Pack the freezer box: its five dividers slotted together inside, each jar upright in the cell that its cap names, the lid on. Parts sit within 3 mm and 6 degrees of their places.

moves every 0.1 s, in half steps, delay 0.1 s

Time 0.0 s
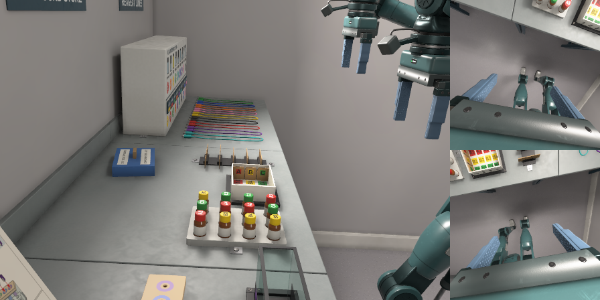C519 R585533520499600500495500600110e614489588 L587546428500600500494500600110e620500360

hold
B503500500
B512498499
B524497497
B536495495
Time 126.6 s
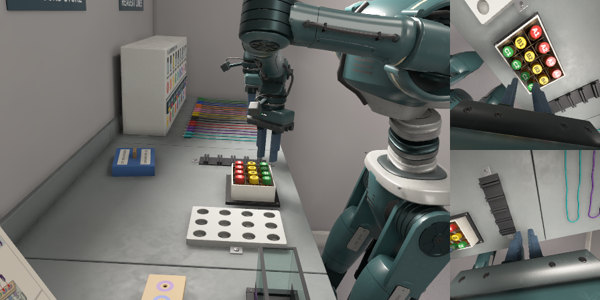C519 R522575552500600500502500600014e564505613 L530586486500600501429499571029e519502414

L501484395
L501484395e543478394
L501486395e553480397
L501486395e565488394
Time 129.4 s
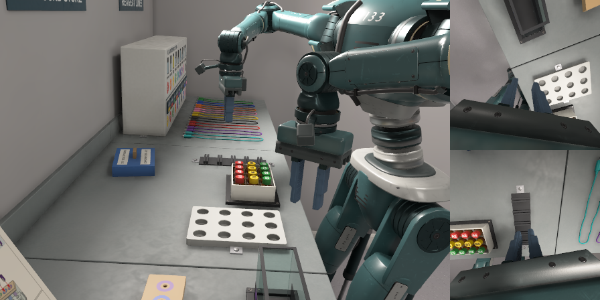C519 R505575536500600500484500599014e535504603 L537576405500600500418500557029e586505350

R483504494500512500521
R462508489500528500500
R435512482500544500500
R419514477500556500500
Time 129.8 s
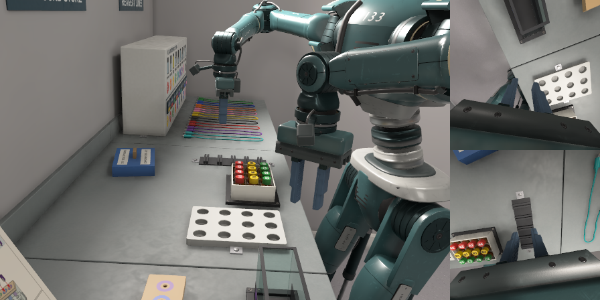C519 R497577534500600500503500600035e529504599 L537576405500600500418500557029e586505350

R411516474501564502500
R406516474501566502500e446498441
R405516474501566502500e449498440
R404516472501568502500
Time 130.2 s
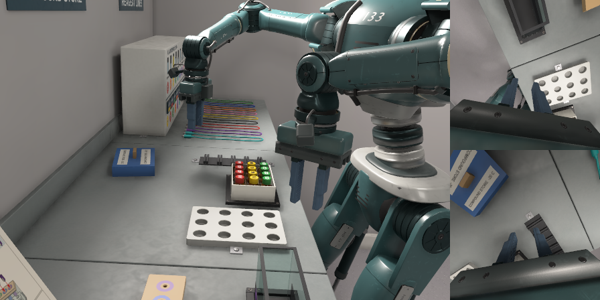C519 R477580528500600500550499586035e518504586 L537576405500600500418500557029e586505350

R404516472501568502500
R404516472501566502500
R404518472501566502500
R408518473499566503500
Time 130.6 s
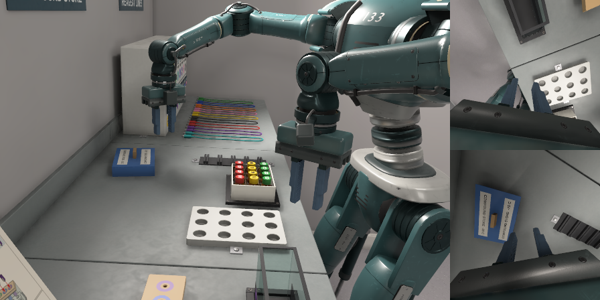C519 R456584522501600500586499550035e508508570 L537576405500600500418500557029e586505350

R421518479499560503500
R439520485501550502500
R460522490501528502500
R479522495501508502500
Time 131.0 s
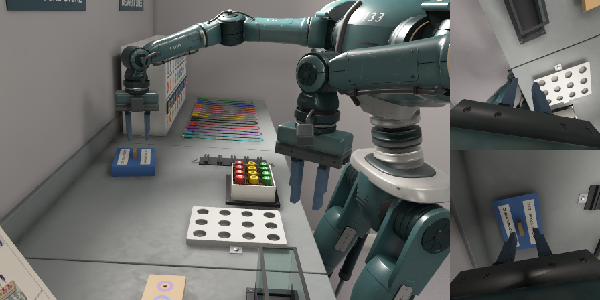C519 R442588518501600500599499517035e503514556 L537576405500600500418500557029e586505350

R491514499
hold
hold
hold
hold
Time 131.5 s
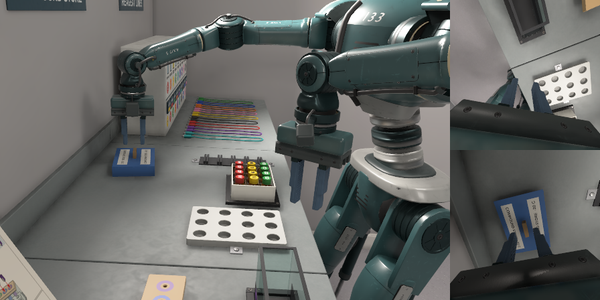C519 R441590518500600500599500517035e503515554 L537576405500600500418500557029e586505350

R502520499
R502538499
R502540499
R500530500498500501500
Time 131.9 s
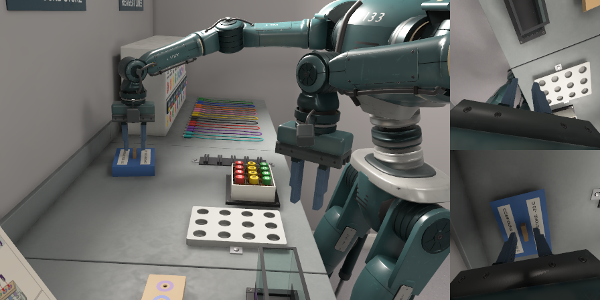C519 R441596518500600500599500516035e503519553 L537576405500600500418500557029e586505350

R502518499
hold
hold
R500500500500500500466
hold
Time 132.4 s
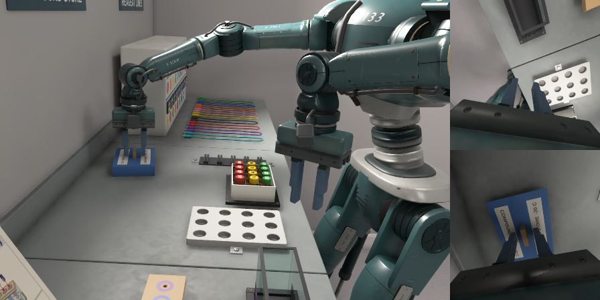C519 R441598517500600499599500517035e503520553 L537576405500600500418500557029e586505350

hold
hold
hold
hold
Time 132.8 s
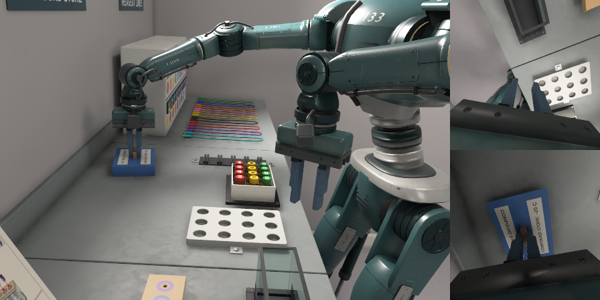C519 R441598517500600499599500517008e503520553 L537576405500600500418500557029e586505350

hold
hold
R500480500
R500456500
R505428496e503450518
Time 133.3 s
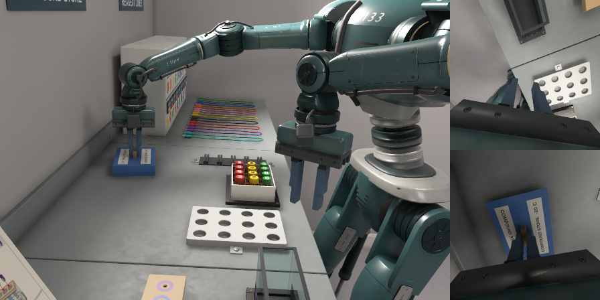C519 R441595517500600499599500517008e503517555 L537576405500600500418500557029e586505350

R518416491
R548434475500506500500
R579464461502510499500
R594486454502512499500
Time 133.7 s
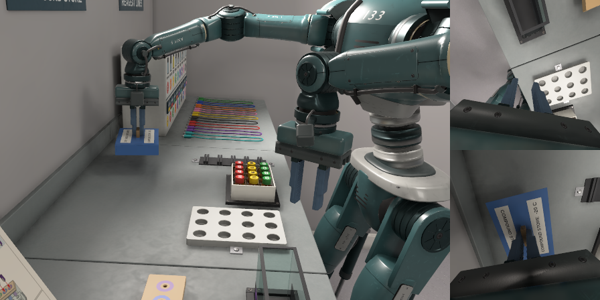C519 R449581514499600500599501514008e505506562 L537576405500600500418500557029e586504351

R596496453499512498500
R597500452499512498500
R597500452499512498500
R592500454500510500500e502480493
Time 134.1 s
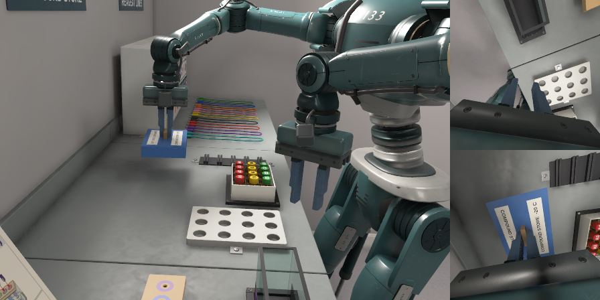C519 R470580503499600500600501505008e506503565 L537576405500600500418500557029e586504351

R579500461500508500500
R558500472499506498500
R534498483499504498500
R516500492
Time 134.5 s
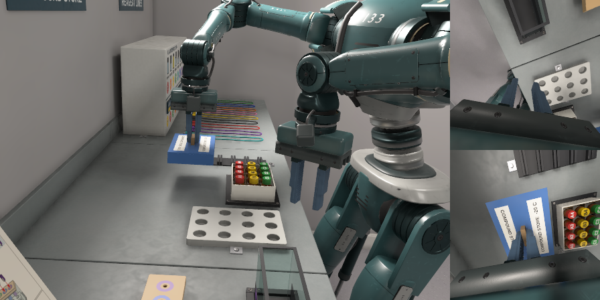C519 R485580496499600500600501499008e506500563 L537576405500600500418500557029e587505350

hold
hold
hold
hold
R519500495499500498500
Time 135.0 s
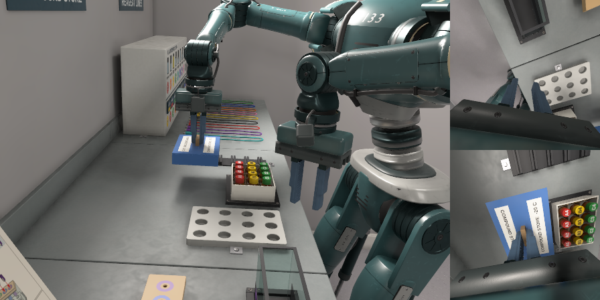C519 R486580495500600500600500499008e506500563 L537576405500600500418500557029e587505350

R541500489
R566498481497500497500
R584498474495500493500
R594498473495500493500
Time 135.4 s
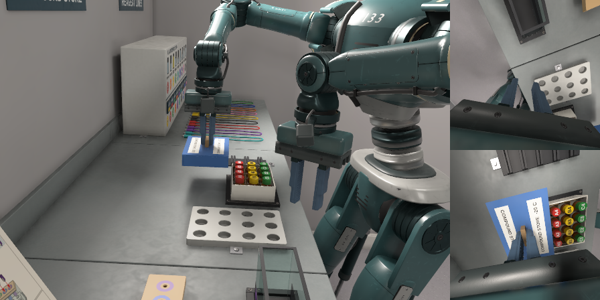C519 R495580493501600499600499499008e506500563 L537576405500600500418500557029e587505350

R596498472495500493500
R583500477495500493500e495496481
R566506481497500493500
R539518490
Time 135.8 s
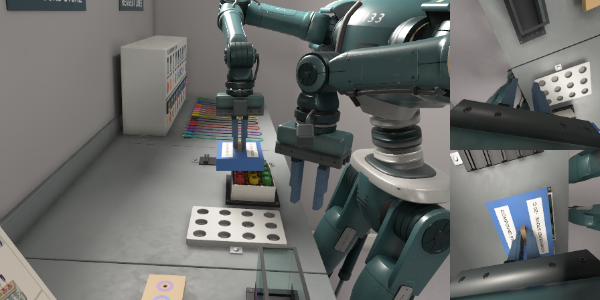C519 R516579487506600495600494499008e505499559 L537576405500600500418500557029e586504350

R516528496
R504524499
R498516501
R498512501
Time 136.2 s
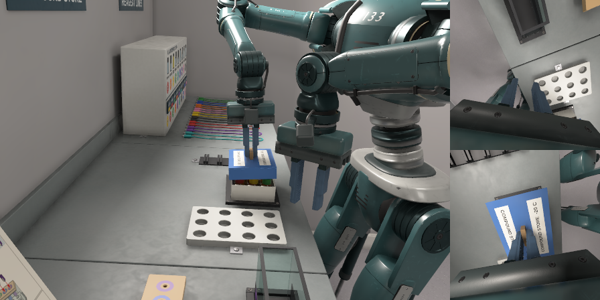C519 R520584486508600495600492499008e504502557 L537576405500600500418500557029e586504350

R500510500
R505506496
R509504490
R509504490502500506500
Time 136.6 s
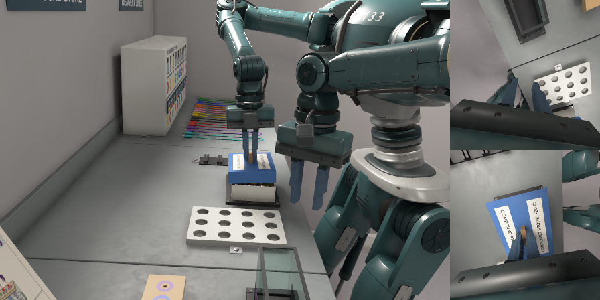C519 R520586486508600495600492499008e504503557 L537576405500600500418500557029e586504350

R504506494505500509500
R503510497505500509500
R503512497504500509500
R501512497
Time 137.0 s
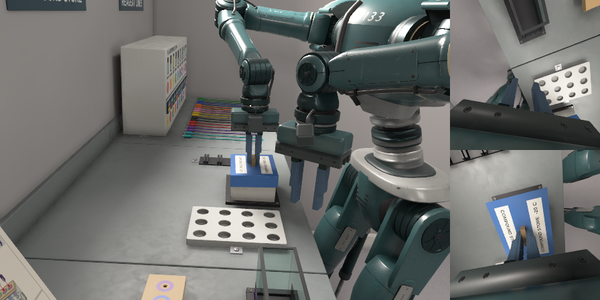C519 R521588484502600500600498499008e503503550 L537576405500600500418500557029e586504350

R500514500499500503500
R499516503
R500516504
R500514504
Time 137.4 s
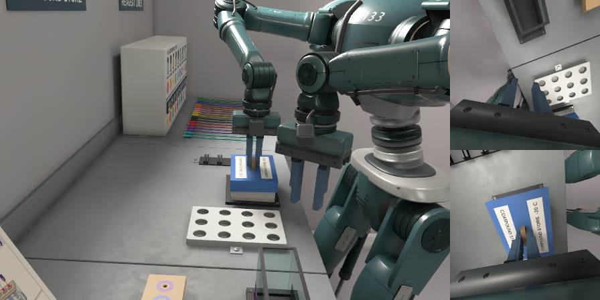C519 R521590484500600501600500499008e503504550 L537576405500600500418500557029e586504350

hold
hold
R499500498500500500500
hold
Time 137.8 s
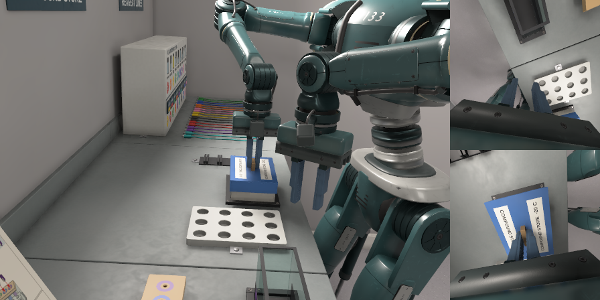C519 R521590484500600499600500499008e503504550 L538576405500600500418500557029e586504351

hold
hold
R500500500
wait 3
R500500500500500500518
hold
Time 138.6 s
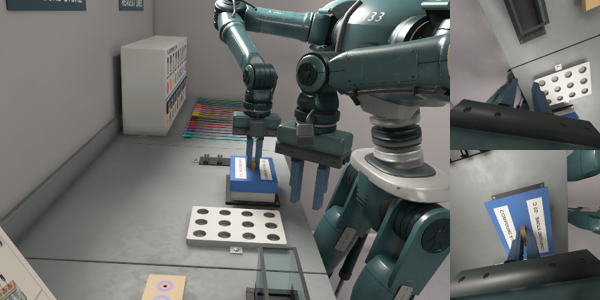C519 R521590484500600499600500499008e503504550 L537576405500600500418500557029e586504350

hold
hold
R500500500
R500492500502500499500
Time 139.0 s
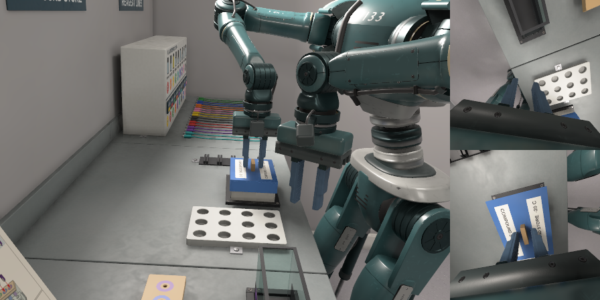C519 R521590484500600499600500499026e503504550 L537576405500600500418500557029e586504350

R501480502504500499540
R506460500502500499540
R517440494500500500540
R535432485500500500535
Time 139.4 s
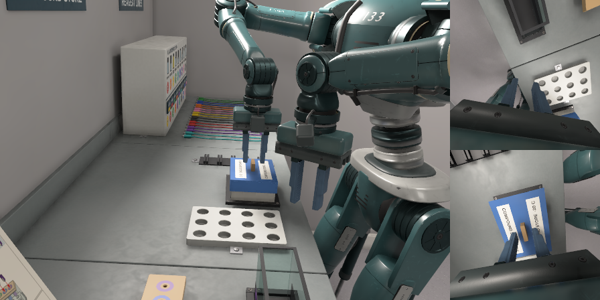C519 R522584484500600500600500499039e503499551 L537576405500600500418500557029e586504350

R555436475
R560442473
R555450475
R542464482
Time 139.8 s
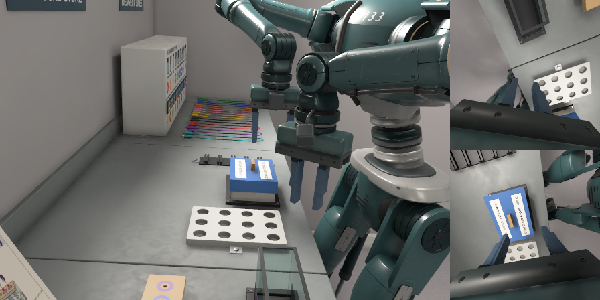C519 R533570479500600500600500499070e504492543 L537576405500600500418500557029e586504350

R527478487e506478476
R514488492e504484488
R506496498500502500500e501494497
hold
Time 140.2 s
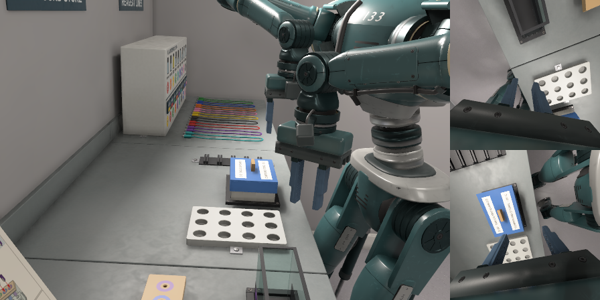C519 R539565477500600500600500499070e505488540 L537576405500600500418500557029e586504351

hold
hold
hold
hold
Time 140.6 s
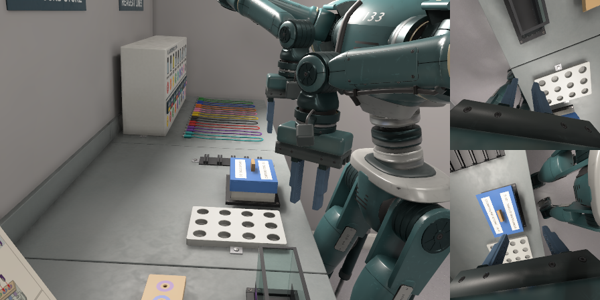C519 R539565477500600500600500498070e505488540 L537576405500600500418500557029e586505350

hold
hold
hold
hold
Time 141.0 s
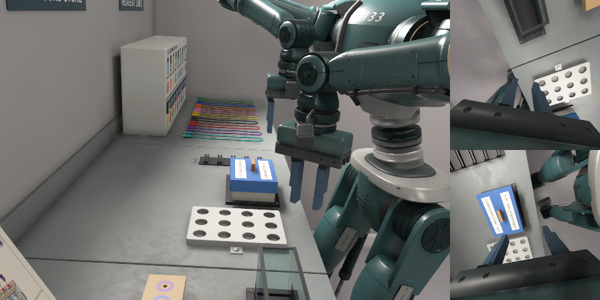C519 R539565477500600500600500498070e505489540 L537576405500600500418500557029e586505350

done
